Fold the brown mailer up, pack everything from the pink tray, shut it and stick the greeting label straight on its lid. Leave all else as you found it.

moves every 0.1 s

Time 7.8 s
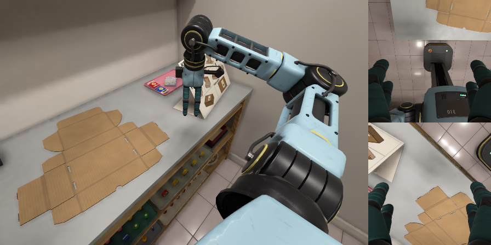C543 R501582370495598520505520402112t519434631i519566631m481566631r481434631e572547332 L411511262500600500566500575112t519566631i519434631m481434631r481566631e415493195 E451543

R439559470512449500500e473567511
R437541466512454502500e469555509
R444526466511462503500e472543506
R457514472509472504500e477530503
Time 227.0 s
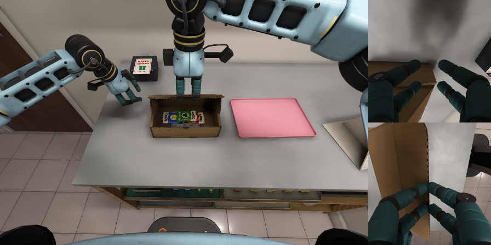C554 R499573327500600495501495400000t519491630i519503630m481504629r481490630e569527301 L451604361526593527481478596024t519520631i519480631m481480631r481520631e388559284 E501555

R501506492504500500500i500493497 L516513582504517497500
R501506492504500500500i500495498 L517513578504516497500
R501507493504500500500i500496498m500493498r500506498 L530516560504513498500
R501507493504500500500 L552521533
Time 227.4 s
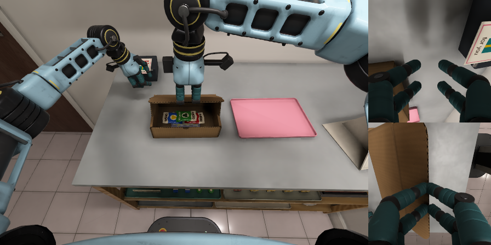C554 R499575325501600500501500400000t519492630i519501629m481503630r481491630e571527301 L458608386535591523497476597024t519520631i519480631m481480631r481520631e410561299 E501555

R502507493504500501500r500507498 L571525510
R502507492504500501500 L580526498
R501506493504500500500m500493497 L581526493
Rt500504498i500495498 L577525490
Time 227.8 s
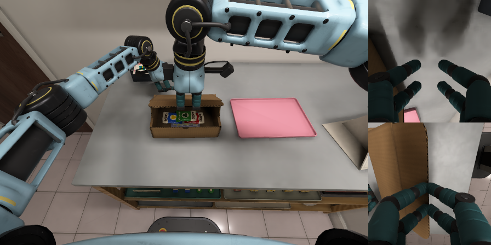C554 R499577323500600505501505400000t519492631i519501629m481500629r481493630e573527300 L483617387535591524499475597024t519520631i519480631m481480631r481520631e428563304 E501555

R501501498501500500500r500505498 L561519489501500501500
L537511491
R500500499
L505501497
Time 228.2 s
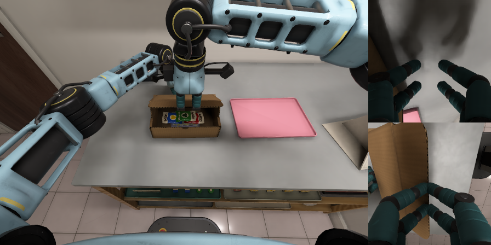C554 R499577323500600505501505400000t519493630i519501630m481500629r481493630e573527300 L495621385534591525499474597024t519520631i519480631m481480631r481520631e438564305 E501555

hold
hold
R500507496509500500500 L503500497
R501514492518500500500 L505501495
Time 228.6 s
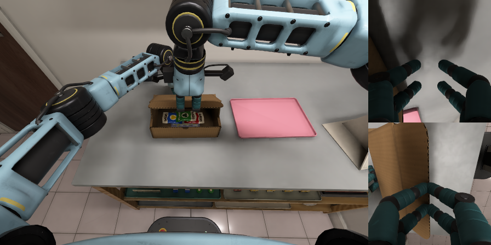C554 R499579322500599510501510401000t519492630i519502630m481502630r481492630e573527300 L496621384534591525499474597024t519520631i519480631m481480631r481520631e439564305 E501555

R501519489525500500500i500494497r500507497 L505501495
R501521489527500501500t500505498i500492496m500492496r500508496
R500524490528500501500t500506498i500490495m500490495r500510496 L503501497m500497501
R501527491528500501500i500488494m500488494r500511495 Lm500495501
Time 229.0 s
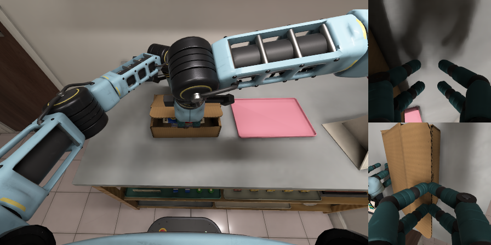C554 R499585319500591540501540409000t519492630i519504631m481504630r481492630e575525300 L497621385534591524499474597024t519520631i519480631m481485630r481520631e440564305 E501555

R500530494528500500500t500507497i500486493m500486493r500512494 Lm500493501
R500532497528500500500t500508497i500485493m500485493r500513494 Lm500492501
R500533502528500501500t500506497i500488494m500488494r500510495 Lm500490501
R500532506527500501500t500501500i500496499m500496499r500502499 Lm500490501
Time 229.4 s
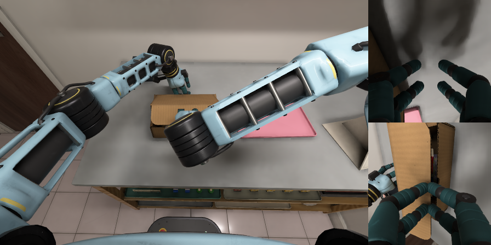C554 R499595319500574567501567426000t519492630i519503630m481503630r481492630e568525301 L497621384534591524499475597024t519520631i519480631m481483631r481520631e440564305 E501555

R500529510521500501500i500497499m500497499 Lm500490501
R500526514514499501500t500501500e480512505
R500522520t500501499i500497498r500503498
R500518523503500500500t500510494i500483490m500483490r500517491
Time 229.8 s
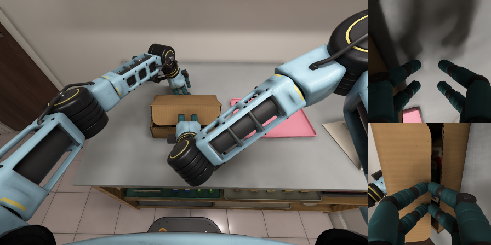C554 R499603324499562578501578438000t519491630i519504631m481504630r481491630e561529303 L497621384534591524499475597024t519520631i519480631m481478632r481520631e440564305 E501555

R500511518t500514492i500477485m500478486r500522487
R500506510500500500500t500514493m500478486r500522488 Lm500496500
Rt500514493i500477485m500477485r500523487 Lm500497500
Rt500501502i500501502m500502502r500501502 Lm500498499
